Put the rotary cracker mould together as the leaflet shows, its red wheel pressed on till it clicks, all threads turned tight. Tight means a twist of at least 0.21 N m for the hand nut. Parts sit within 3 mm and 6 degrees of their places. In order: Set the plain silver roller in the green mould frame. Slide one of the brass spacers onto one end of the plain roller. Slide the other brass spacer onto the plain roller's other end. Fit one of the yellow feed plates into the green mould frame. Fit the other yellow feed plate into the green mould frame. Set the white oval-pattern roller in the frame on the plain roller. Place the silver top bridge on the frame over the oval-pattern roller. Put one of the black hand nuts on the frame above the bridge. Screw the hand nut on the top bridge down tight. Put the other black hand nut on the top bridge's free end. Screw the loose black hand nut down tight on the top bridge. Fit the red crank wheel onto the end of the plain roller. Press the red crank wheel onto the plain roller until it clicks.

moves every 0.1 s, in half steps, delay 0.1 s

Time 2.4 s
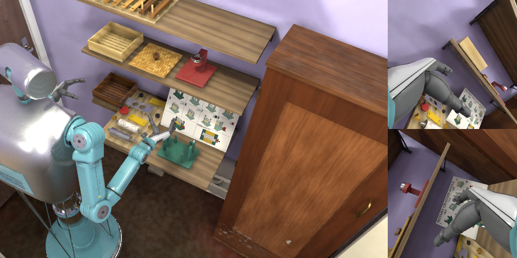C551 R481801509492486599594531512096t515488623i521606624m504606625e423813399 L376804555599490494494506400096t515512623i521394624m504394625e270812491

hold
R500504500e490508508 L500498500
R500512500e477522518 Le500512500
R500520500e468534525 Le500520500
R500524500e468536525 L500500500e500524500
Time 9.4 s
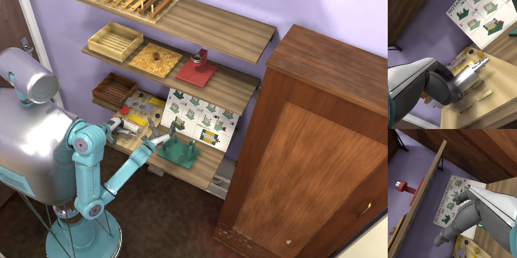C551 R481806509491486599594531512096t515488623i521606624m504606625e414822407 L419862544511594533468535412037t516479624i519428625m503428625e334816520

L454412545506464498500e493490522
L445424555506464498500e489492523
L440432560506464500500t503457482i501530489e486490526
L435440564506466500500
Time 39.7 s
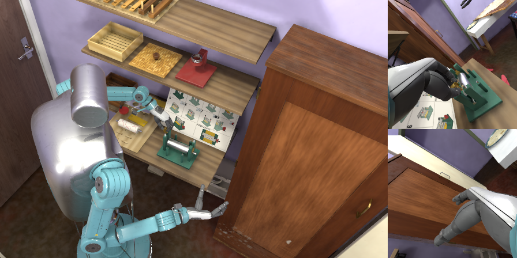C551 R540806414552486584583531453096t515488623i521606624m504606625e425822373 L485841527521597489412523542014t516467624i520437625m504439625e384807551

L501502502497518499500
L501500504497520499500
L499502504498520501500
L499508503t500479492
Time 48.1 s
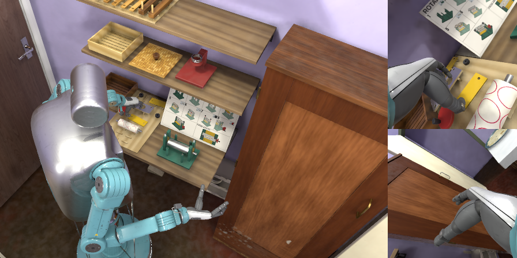C551 R540806414552486584583531453096t515488623i521606624m504606625e425822373 L439867576508599508426511433037t516489615i515419614m506457575e351813525

L501528502494500506500t500497495i500501498
L501526502494500506500t500497500i501505497m500500499
L500526500496500508500t500499497i500501498
L500524500496500506500t500497499i500503500
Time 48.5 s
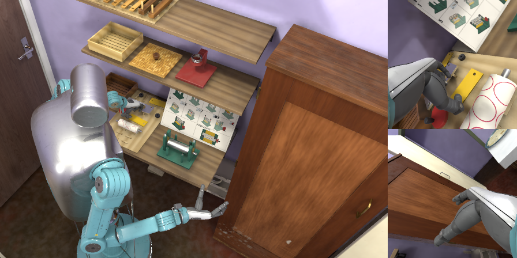C551 R540806414552486584583531453096t515488623i521606624m504606625e425822373 L439872576503600504426505433031t516485611i516422610m506457574e354814527

L501522502496500506500t500494498i500505499m500500497
L501522502496500506500t500501499i500499499m500500501
L502520499i500497499m500500501
L500518500
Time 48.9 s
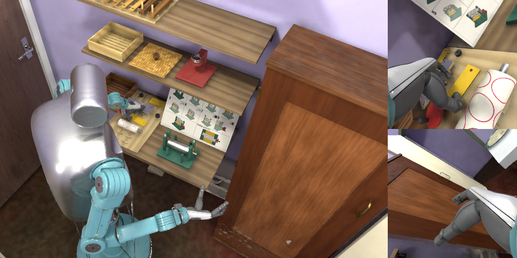C551 R540806414552486584583531453096t515488623i521606624m504606625e425822373 L439877576500600501426500433030t516484609i516422609m506457574e357815528

L500516500
L500516500
L500514500
L499514498
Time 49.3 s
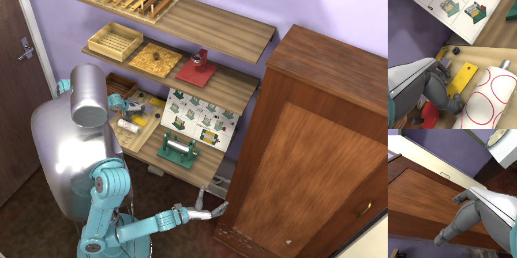C551 R540806414552486584583531453096t515488623i521606624m504606625e425822373 L439881576500600501426500433032t515485608i516420609m506457574e358815528

L499512498
L499510498
L499510498t501502500
Lt501502501
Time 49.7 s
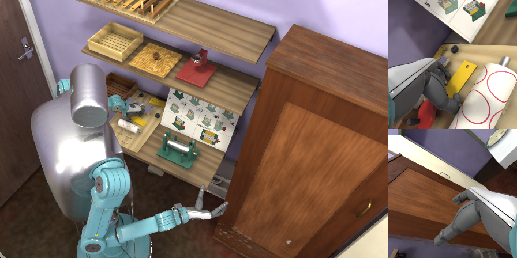C551 R540806414552486584583531453096t515488623i521606624m504606625e425822373 L439882576500600500426500433031t515485608i516420609m506457574e358816528

hold
Lt501502500
Lt501503500
hold
hold
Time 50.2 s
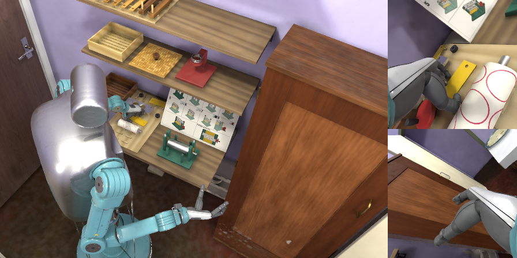C551 R540806414552486584583531453096t515488623i521606624m504606625e425822373 L439883576500600501426500433032t515486609i516420609m506457574e358816527

hold
hold
hold
L500504500
L500508500
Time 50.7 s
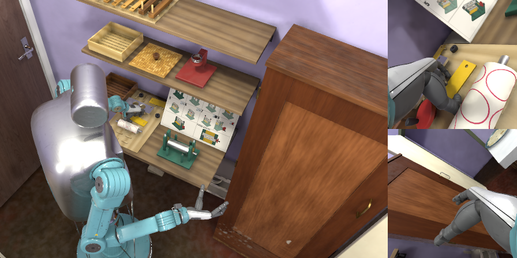C551 R540806414552486584583531453096t515488623i521606624m504606625e425822373 L439883576500600501426501433033t515487609i516420609m506457574e358816527

L500500500
hold
Lt501500501
hold
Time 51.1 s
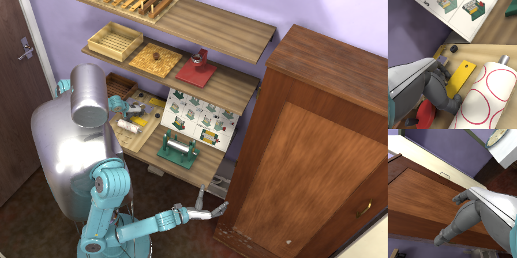C551 R540806414552486584583531453096t515488623i521606624m504606625e425822373 L439883576500600501426500433034t516487609i516420609m506457574e358816527

hold
hold
Lt500499499i500501499
Lt501494497i501505498
L499500498
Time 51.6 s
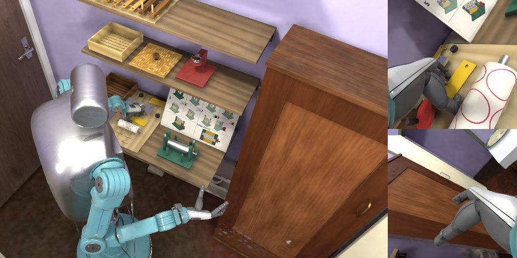C551 R540806414552486584583531453096t515488623i521606624m504606625e425822373 L439883576500600501426500433031t516485608i516422608m506457574e358816527

hold
Lt500495500i500505500
Lt499500500i500501500
Lt500497499i501503499m500500498
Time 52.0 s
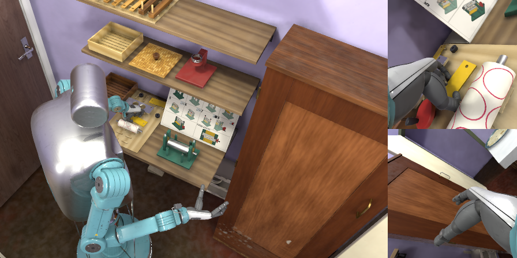C551 R540806414552486584583531453096t515488623i521606624m504606625e425822373 L439882575500600501426501433025t516481607i516425608m506457574e358816527

Li500503499m500500497
Lt501496499i501504499m500500497
Li500504499m500500497
Lm500500497
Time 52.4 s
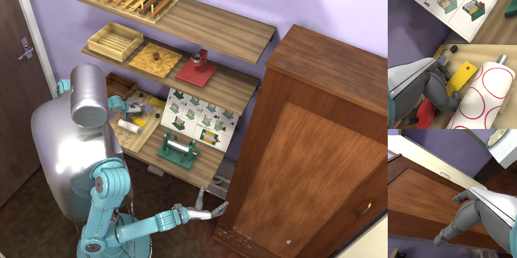C551 R540806414552486584583531453096t515488623i521606624m504606625e425822373 L439883575500600501426501433024t516481606i516426607m506457570e358816527

Lm500500497
Lm500500497
hold
L500498500t501495499i501505499m500499498
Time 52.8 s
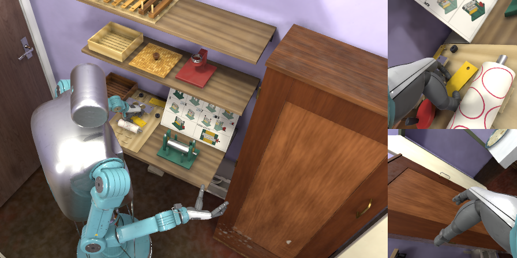C551 R540806414552486584583531453096t515488623i521606624m504606625e425822373 L439883575500600501426501433024t516481606i516426607m506457567e358816527

L500492500t500491498i501509497m500499498
L502478499t501489497i502511496m500499498
L511456496498498501500m500499498
L528440490498494501500m500500498
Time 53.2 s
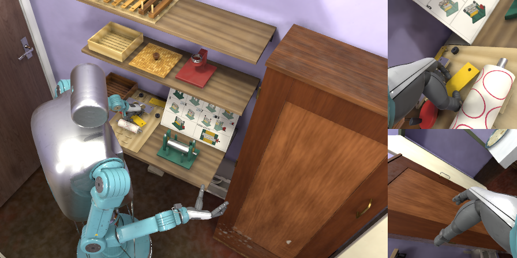C551 R540806414552486584583531453096t515488623i521606624m504606625e425822373 L441876575500600500426500432025t517480607i517426608m506455564e358815528

L559438480496490501500
L583444472497488503500
L599450467497488503500
L603458467497486503500
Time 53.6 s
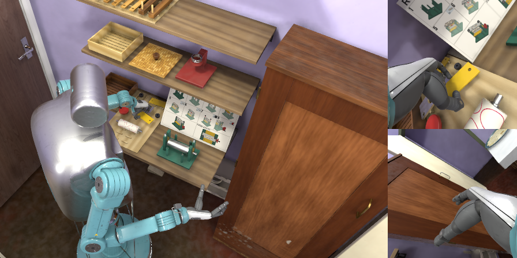C551 R540806414553486584583531453096t515488623i521606624m504606625e425822373 L455866570499600498432498427024t517480607i517426608m506455563e371820528

L605466467497486503500
L606470464497488503500
L605472462496488501500
L604476458496488501500
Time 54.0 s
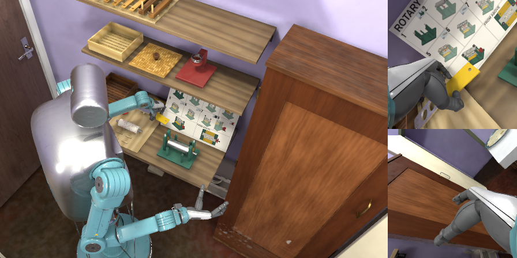C551 R540806414553486584583531453096t515488623i521606624m504606625e425822373 L480859561497600495440494420024t517480607i517426608m506455563e395823525

L605480454496488501500e604482496
L603480448496486501500e596468514
L597484444497486503500e591460518
L585488433497486503500e584460512
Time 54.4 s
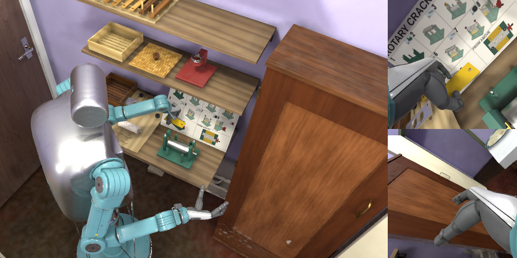C551 R540806414553486584583531453096t515488623i521606624m504606625e425822373 L499855552495600492448491415024t517480607i517426608m506455563e416817526

L565494417496488501500e566466501
L538504411496488501500e543482483
L507518426496490501500
L487524449498494501500
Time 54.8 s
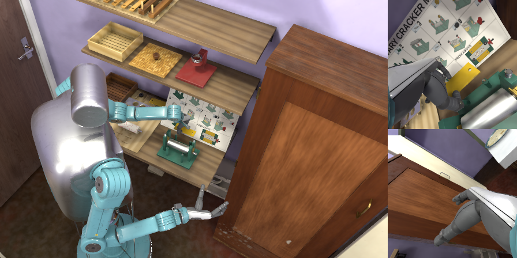C551 R540806414553486584583531453096t515488623i521606624m504606625e425822373 L507857533494599490456488411011t517471604i518436604m506455563e426813524

L485516475t500493499i500505500m500499499
Lt499508503i499496504m500500502
Lt500504503i500501504m500501511
Lt500502502i500502503
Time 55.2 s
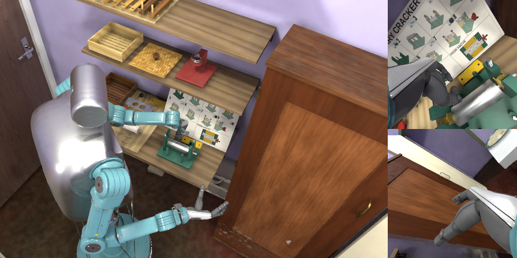C551 R540806414552486584583531453096t515488623i521606624m504606625e425822373 L506858531495599489456488411013t517474606i518435607m506456566e425815522

hold
L500500500t500496500i500505500
Lt500495500i500506500m500500501
hold
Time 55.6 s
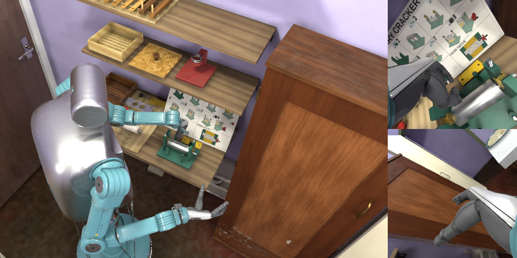C551 R540806414552486584583531453096t515488623i521606624m504606625e425822373 L506858532495599489456488411006t517469607i518442608m506456574e425815522

Lt501496500i501506500
Li501506499
Lt500497499
L500498500t499499500i499496500
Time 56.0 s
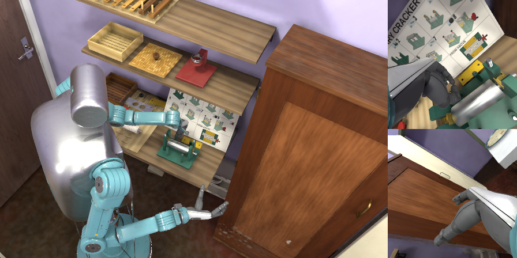C551 R540806414552486584583531453096t515488623i521606624m504606625e425822373 L506858531495599489456488411000t518465607i519448608m506457574e425815522

L498474501500504500500t499506500i498487500
L499444503499508498500t499512501i498482500
L489430506497516497500t499516501i498481499
L477436508496528495500t498516504i497482504e472494549
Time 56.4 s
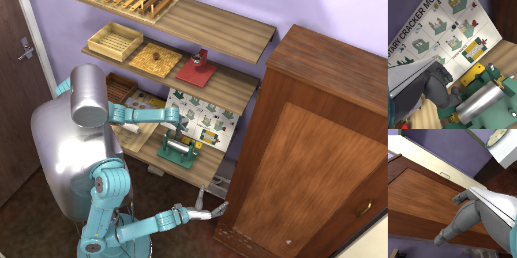C551 R540806414552486584583531453096t515488623i521606624m504606625e425822373 L506849532496599489451488414017t517475607i517430608m506456574e424814525

L461450511496534495500t497516510i498483512
L449460513494536496500t498515515i499487517
L441474512494536494500t502513513
L436488511494536494500i500495505
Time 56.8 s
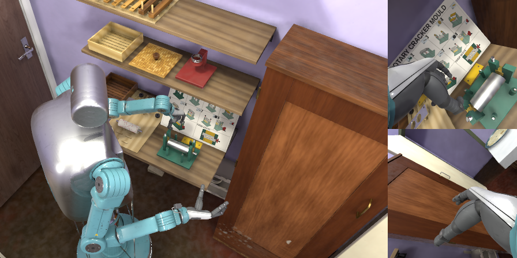C551 R540806414552486584583531454096t515488623i521606624m504606625e425822373 L496840534497599487430489430046t515495622i515411624m506456574e412815536

L434502516494534496500t501502502i500497501
L435510520494534496500t500501500
L440520522494536494500
L446528527494536494500t499501500
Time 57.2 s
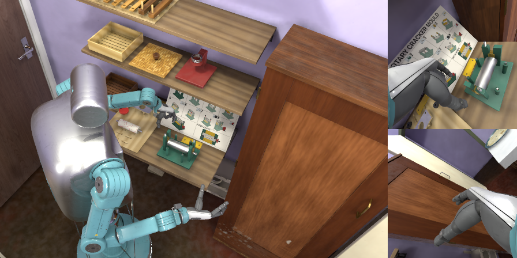C551 R540806414552486584583531454096t515488623i521606624m504606625e425822373 L482841538497599484414490451051t516498624i515408625m506456574e393814543

L461538534496534493500t499501500
L480544541496534493500
L503544546494534496500
L524538547494534496500
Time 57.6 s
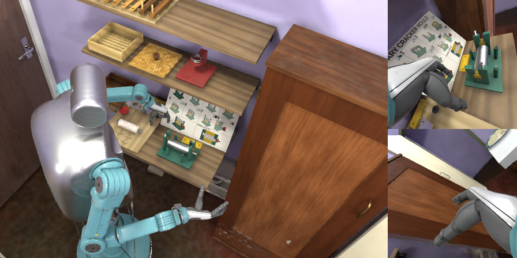C551 R540806414552486584583531453096t515488623i521606624m504606625e425822373 L478851547497598480403492478051t515499624i515408625m506456574e383809549

L540532543496536493500
L548526541495536491500
L553522537496534493500
L556518534496534493500
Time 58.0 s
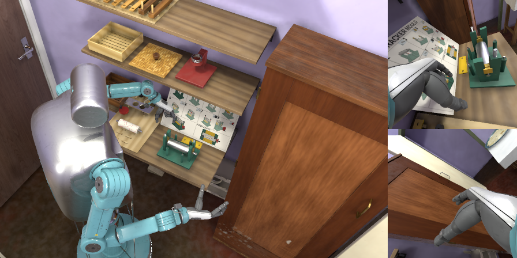C551 R540806414553486584583531453096t515488623i521606624m504606625e425822373 L487856555497597478400497500051t515499624i515408625m506456574e395807552

L552514529498532494500
L546510524498526494500
L528506514499516496500
hold
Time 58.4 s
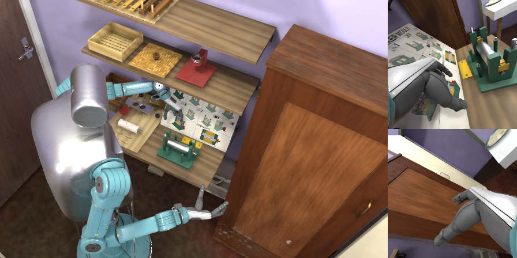C551 R540806414553486584583531453096t515488623i521606624m504606625e425822373 L496858559496597476402501519051t515499624i515408625m506456574e410803551

L498502501500502500500
L498500501
hold
B501500497
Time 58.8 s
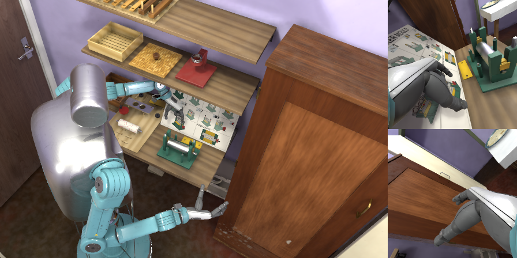C551 R540806414552486584583531453096t515488623i521606624m504606625e425822373 L496858559496597476402501520051t515499624i515408625m506456574e410803551

B505500484
B511499466
B515498453
B517498449
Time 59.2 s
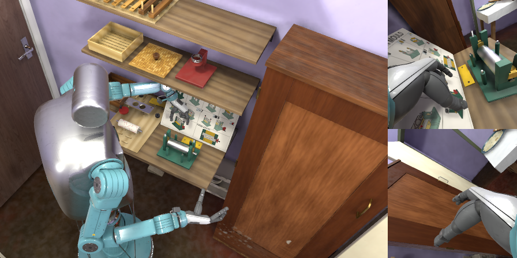C551 R541806402561486578577531445096t515488623i521606624m504606625e422822373 L513858551493597476405501530052t515499624i515408625m506456574e423803552

B515499454
B510499468
L498500501
hold
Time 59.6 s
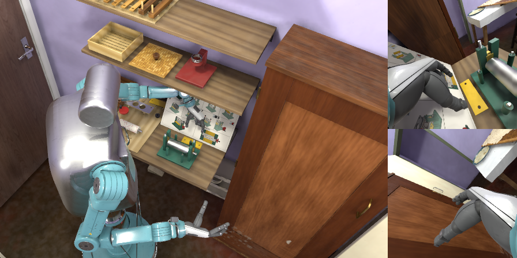C551 R541806393567486573573531439096t515488623i521606624m504606625e420822374 L525858544491597477407500538052t515499624i515408625m506456574e439803552

hold
hold
hold
hold
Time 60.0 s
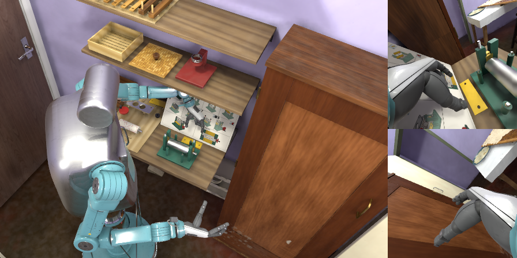C551 R540806394567486573573531439096t515488623i521606624m504606625e420822374 L524858545491597477407501537052t515499624i515408625m506456574e438803552

hold
L499504498
L499526490
L495552480500502500500
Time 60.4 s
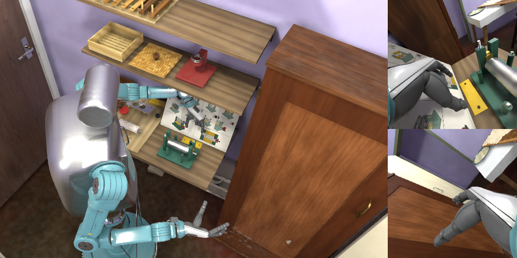C551 R540806394567486573573531439096t515488623i521606624m504606625e420822374 L524860544491597477407501537052t515499624i515408625m506456574e438804551

L495566480
L497566484500502500500
L497558491
L497548492
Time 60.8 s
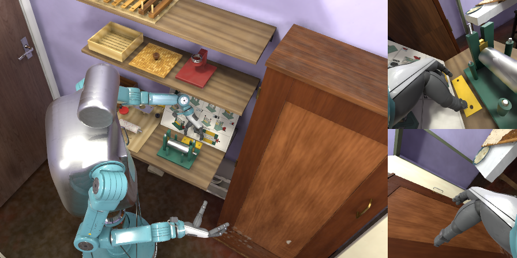C551 R540806394567486573573531439096t515488623i521606624m504606625e420822374 L523874540491597477408500539052t515499624i515408625m506456574e441807546

L497538492502500499500
L497528492
L499516496
L500506500
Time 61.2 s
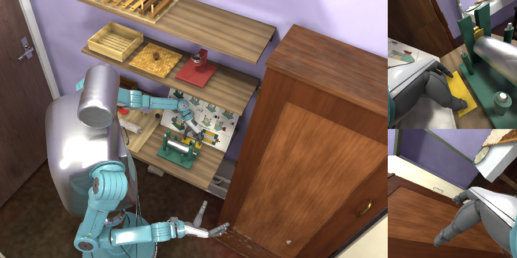C551 R540806394567486573573531439096t515488623i521606624m504606625e420822374 L523880539491597478408500539051t515499624i515408625m506456574e443808543

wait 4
L500502500
hold
hold
L487504504500502500500
L467504513500504500500
L451504523501504502500
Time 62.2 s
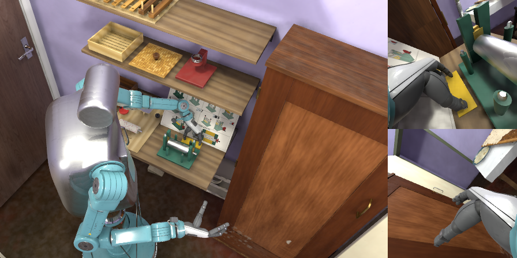C551 R540806393567486573573531439096t515488623i521606624m504606625e420822374 L521880540492597478408501540051t516498624i515408625m506456574e440809544

L443504526501504502500t499501500
L440504529
L440504529
L440504529t499502500
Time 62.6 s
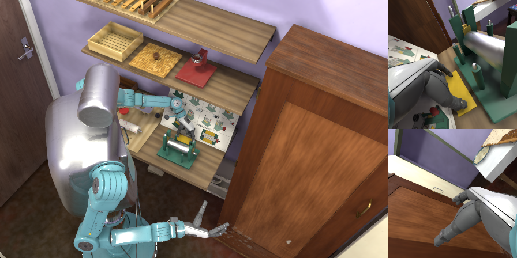C551 R540806393567486573573531439096t515488623i521606624m504606625e420822374 L510880545491597478409501542051t515498624i515407625m506456574e428810549

L440504529
L440504529
L440504529t500503500
L439504527498498501500
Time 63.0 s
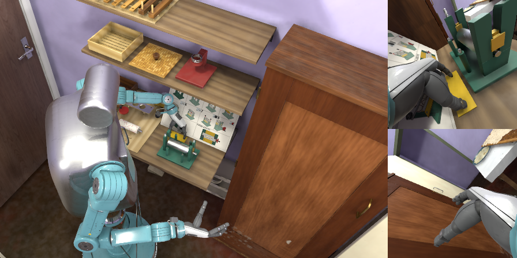C551 R540806393567486573573531439096t515488623i521606624m504606625e420822374 L498880551491597478409501542051t515498625i515407625m506456574e417810553

L439504525496490501500
L447504518497482503500
L463504508497472503500t500498500i500504500
L477504499497466503500t500492501i500509501m500500497
